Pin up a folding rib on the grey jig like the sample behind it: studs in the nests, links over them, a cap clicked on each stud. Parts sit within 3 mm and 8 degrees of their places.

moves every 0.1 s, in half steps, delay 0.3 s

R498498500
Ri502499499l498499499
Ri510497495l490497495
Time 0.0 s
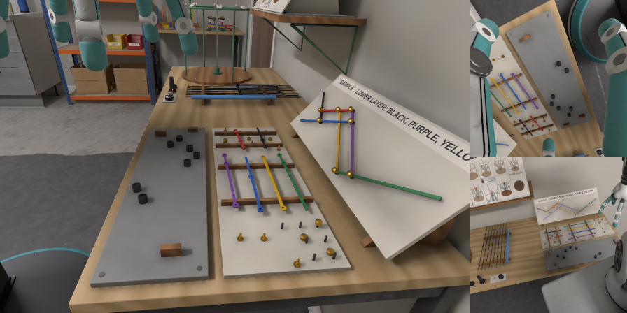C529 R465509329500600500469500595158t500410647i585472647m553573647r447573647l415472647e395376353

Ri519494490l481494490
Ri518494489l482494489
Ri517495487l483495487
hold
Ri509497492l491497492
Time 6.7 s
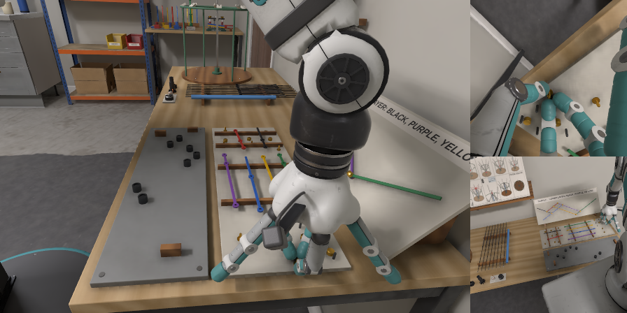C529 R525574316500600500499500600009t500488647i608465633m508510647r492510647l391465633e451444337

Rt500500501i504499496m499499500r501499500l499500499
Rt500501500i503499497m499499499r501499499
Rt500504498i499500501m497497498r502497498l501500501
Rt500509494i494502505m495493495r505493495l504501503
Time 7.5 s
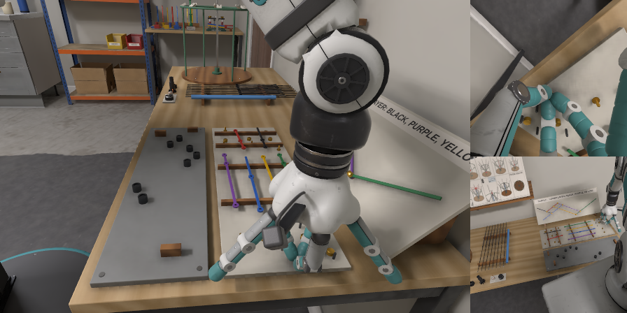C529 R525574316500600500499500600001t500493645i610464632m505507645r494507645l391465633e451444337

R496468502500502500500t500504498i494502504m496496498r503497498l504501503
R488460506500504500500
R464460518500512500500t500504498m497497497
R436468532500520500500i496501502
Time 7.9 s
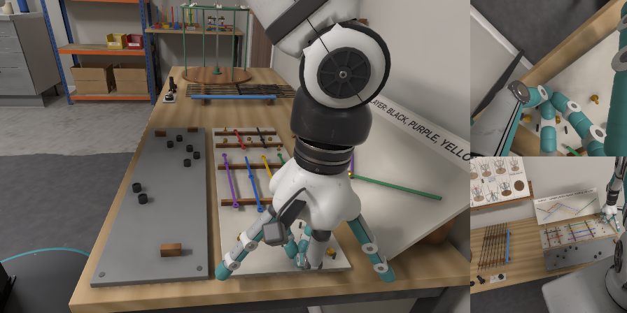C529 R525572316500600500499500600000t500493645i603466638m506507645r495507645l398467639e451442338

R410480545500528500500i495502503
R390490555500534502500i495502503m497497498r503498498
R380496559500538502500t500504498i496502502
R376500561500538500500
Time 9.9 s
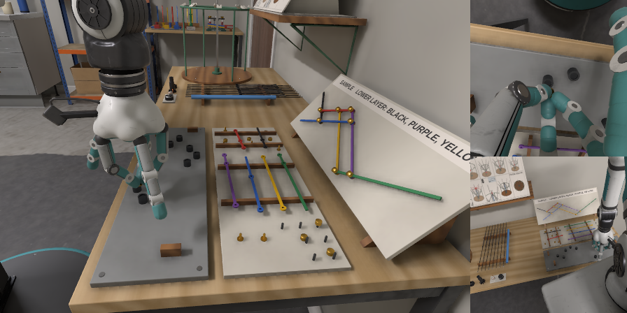C529 R462565347500600500563500577001t500492646i595469642m506508646r495506645l398467638e435404351

R502520494i499500500m497496497
R502522496i499500501
R500516500i499500501
R498510500
R498508500
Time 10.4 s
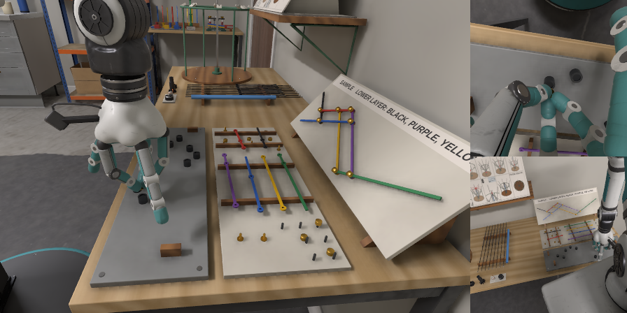C529 R462567347500600500563500577000t500492646i595469642m506508646r496506645l397467638e437406351

hold
R500502500t500502499m498497498l501500500
Rt500501500m499499500l501500500
Rt500499500m500501500r500501500l499500500
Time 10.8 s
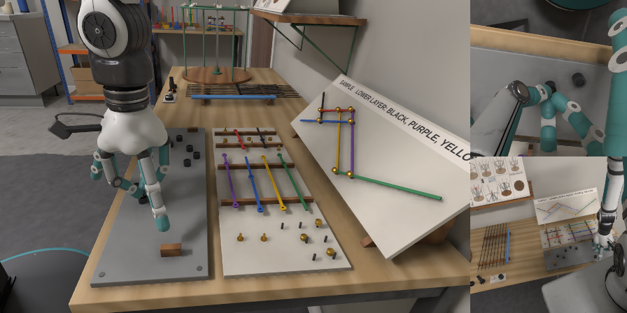C529 R462571347500600500563500577000t500492646i594469643m506508646r496506645l397467638e439409350

Rr499501500l501500501
Rt500499499m501501499r499501500
Rt500499500r499501500l500500501
Rt500497500m502502500r498503500l499500499
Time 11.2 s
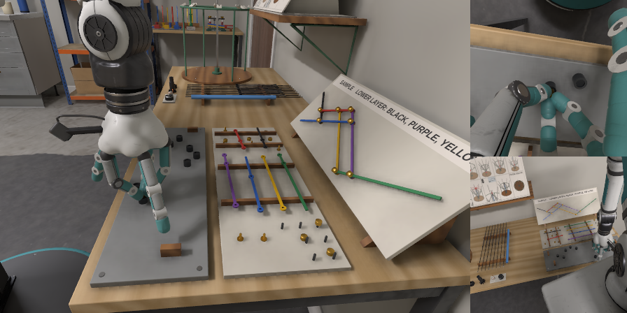C529 R463571347500600500563500577001t500491646i594469643m506508646r496506645l399467638e439409351

Rt500495500i504499497m502503500r498504500l496499497
Rt500495501i511496492m502503501r497504502l495499496
Ri513496491r498504502l490497492
Ri513496491
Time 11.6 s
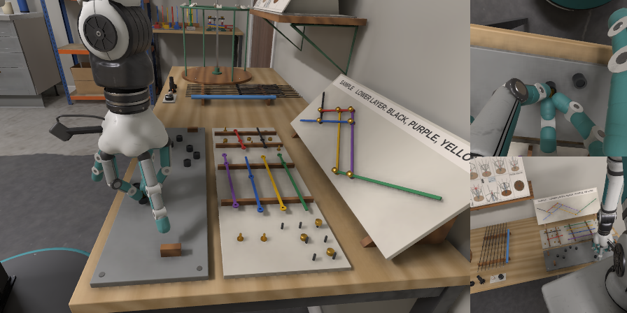C529 R463571347500600500563500577005t500490646i594469643m507510646r494507644l399467639e439409351

Rt500499500l493498494
Ri505498496l496499496
Rr499501500l497499497
Ri501500498l496499496
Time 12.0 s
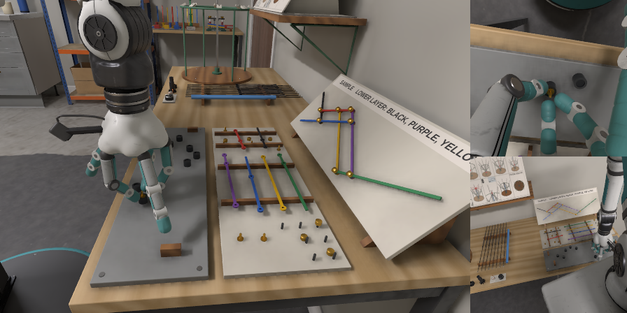C529 R462571347500600500563500577013t500485646i607465634m509512646r492512646l392465634e439409351

R498498498t500501500i501500499m499499500r501499500l496499496
R498494498t500502499m499498499r501498499l497499497
R498488500t500508496i500500499m496494497r504494497l499499499
R502482498500502500500t500501500i503499497m499500500r500501500l497499497
R508480496t500504498i501499499m498497498r502497498l498499498
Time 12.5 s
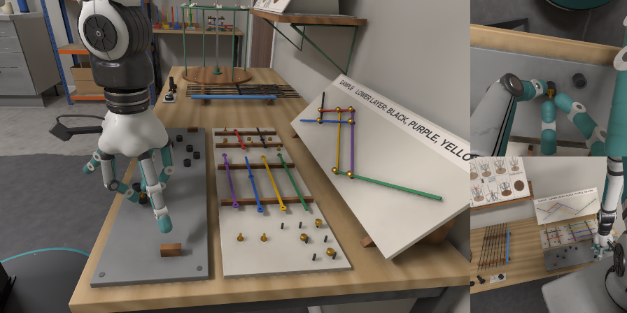C529 R462571346500600500563500577015t500484646i610464632m509512646r491512646l390465632e439409350

R526480486500506500500t500496503i504499496m501502502r499502502l497499497
R550482474500512500500t500501500i503499497m499499500r501500500l498499498
R576490463500516500500t500505497i499500500m496496497r503496497l501500501
R594496455500518500500t500498501i504499496m501501501r500501501l497499497
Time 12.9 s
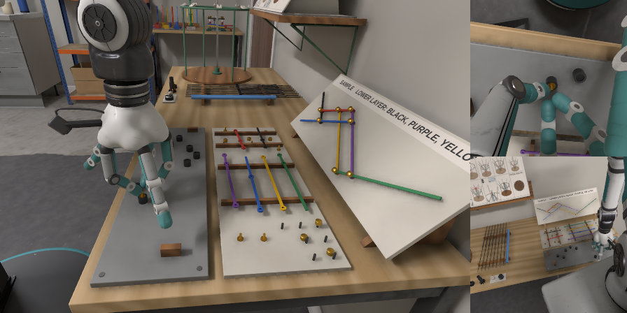C529 R463568346500600500564500577008t500489645i609464632m507510645r492510645l390464632e437407351

R602500451500520500500t500496502i503499498l497499497
R600504449500522500500i505499495r499503502
R594508453500520498500i503499497
R584510459500518498500m500501500
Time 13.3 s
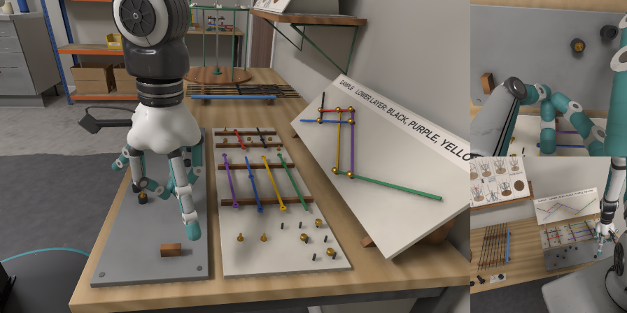C529 R479566339500600500572500569004t500491644i608465634m507508645r493509645l390464632e439410347

R562508470500514498500
R538504482500508498500
R516500492
hold
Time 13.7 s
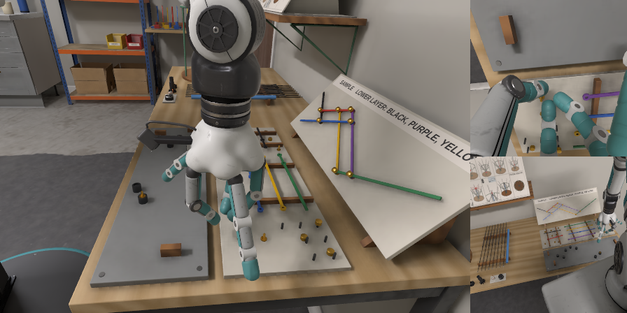C529 R500568328500600500582500558012t500486646i613464629m509511647r492511647l389464631e444421343

hold
hold
hold
R496510502
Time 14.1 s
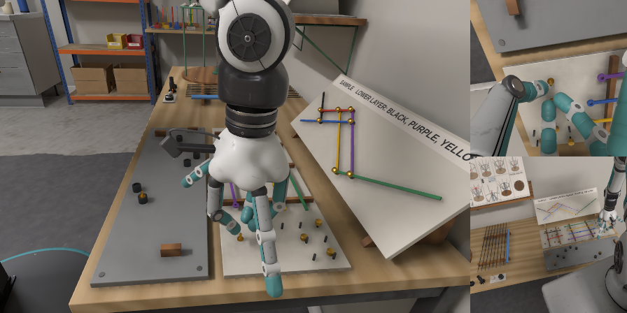C529 R505568326500600500584500554012t500486646i613463629m508511647r492511647l389464631e446424342

R496522504
R496524504
R498518502
R498512500
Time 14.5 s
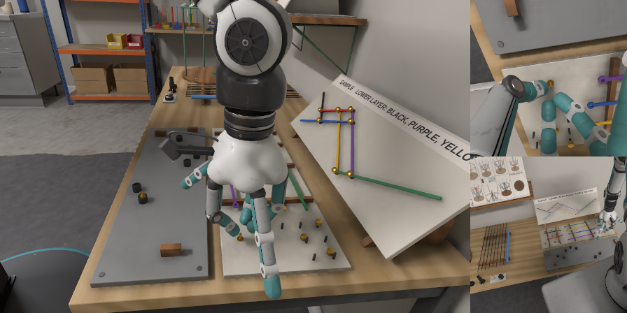C529 R505570326500600500584500555012t500486646i613463629m508511647r492511647l389464631e446425342

R498508500
hold
hold
Rt500501500m499499500r501499500
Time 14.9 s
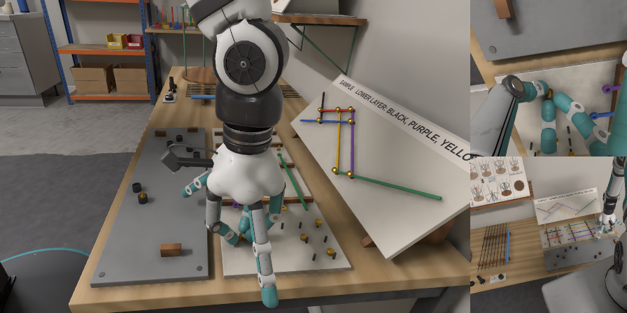C529 R505574326500600500584500555012t500486646i613463629m508511647r492511647l389464631e447428341

Rt500504500m497497500r503496500
Rt500503499i499500501m498498499r502497499l499500499
Rt500507496i495502504m496494496r504494496l501501501
Rt500510494i494502505m493492494r506492494l504502504
Rt500498502i502499498m499501501r501500501l497499497
Rt500497502i504499497m500501501r500502501
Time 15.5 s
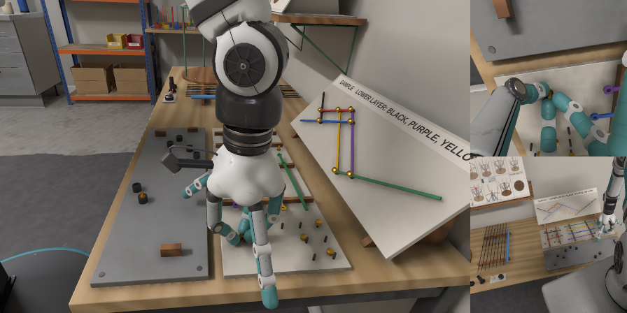C529 R505574326500600500584500555007t500489646i613463629m507509647r493509647l389464631e448429341

Rt500502498i500500501m498497498r502498498l498499498
Rt500509495i494502505m495493495r505493495l503501502
Rl506502505
Rt500506497i494502505m496495497r503496497l506502504
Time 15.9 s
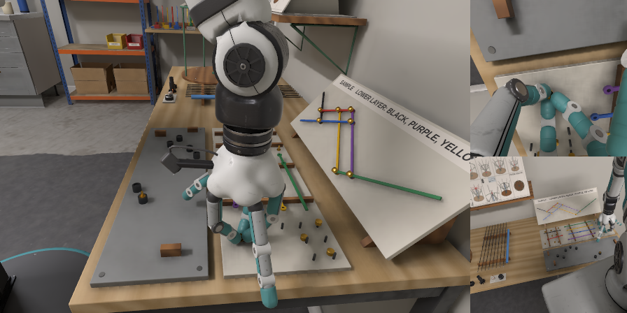C529 R505574326500600500584500555003t500490646i612464630m506508646r494507646l390465632e448429341

Rt500504498i494502505m497496498r503497498l503501502
Ri494502504l501500501
Ri494502504l499500499
Ri495502503r502497498
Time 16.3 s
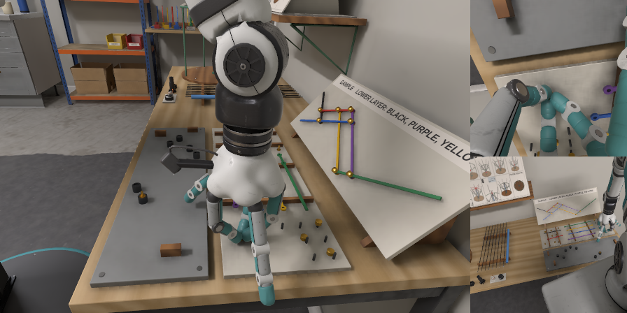C529 R505574326500600500584500555000t500492645i606466635m505507645r495506645l398467639e448429341

Rt500504498i494502504m498497498l499499499
R498496500i494502503
R498490500
R498480500i497501501r502498499
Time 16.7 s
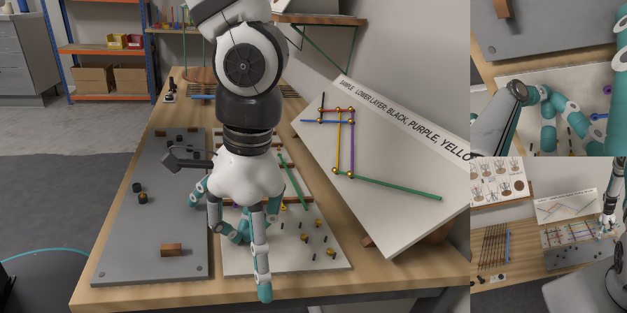C529 R505574326500600500584500555000t500492645i599468640m505507646r495506645l403469642e448429341

R496470502i496501502
R488464508
R464464520
R438470536
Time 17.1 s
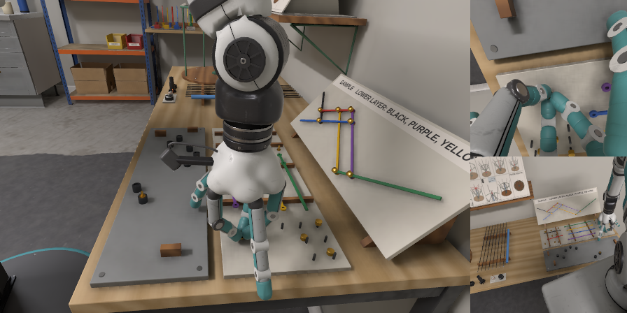C529 R505572326500600500584499555000t500492645i592470644m505507646r495506645l404468643e447427341

R412480551
R392492563
R381498569500500502500
R381500569m497497498r503497498
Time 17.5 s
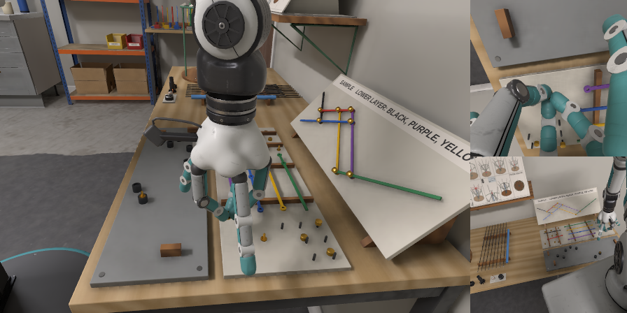C529 R498566331501600500584499555000t500492645i589471645m505507646r495506645l404468642e443418344

R390502563
R402504555
R428502541
R456500526
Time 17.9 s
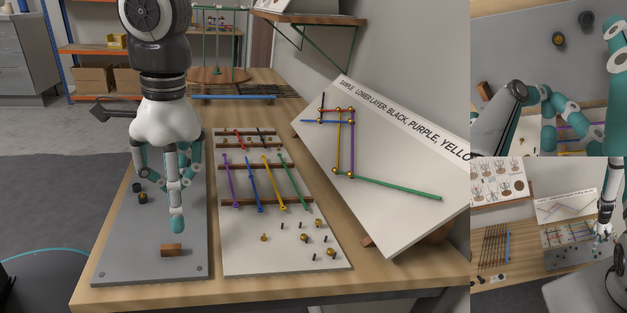C529 R474565345500600500584500555000t500492645i589471645m505507646r495506645l404468642e438407351

R480500510
R492500502
hold
hold
